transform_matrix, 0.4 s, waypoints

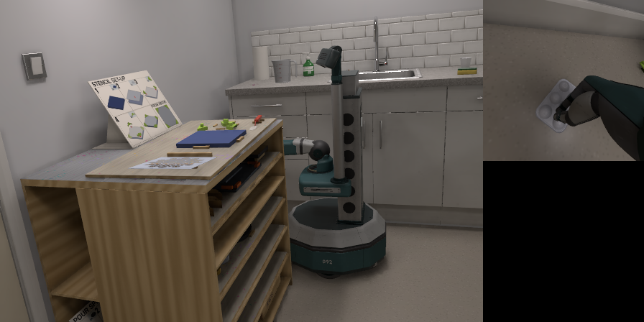R 545 44 53, -20 46 -87, 65 -60 -47, 0, tips 14 38 125, 17 49 125, 6 44 73. Base. Camera -269 2196 1227, 32 -91 -28, -95 -30 -9
matrix: 0.731 0.653 -0.201 0.545 0.659 -0.598 0.456 0.044 0.178 -0.465 -0.867 0.053; gripper: 0.000; thumb: 0.014 0.038 0.125; index: 0.017 0.049 0.125; middle: 0.006 0.044 0.073
base: 0.000 0.000 0.000

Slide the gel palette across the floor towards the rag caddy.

matrix: 0.996 0.077 -0.039 0.548 0.085 -0.796 0.600 0.038 0.015 -0.601 -0.799 0.052; thumb: 0.015 0.044 0.123; index: 0.018 0.048 0.124; middle: 0.006 0.044 0.071
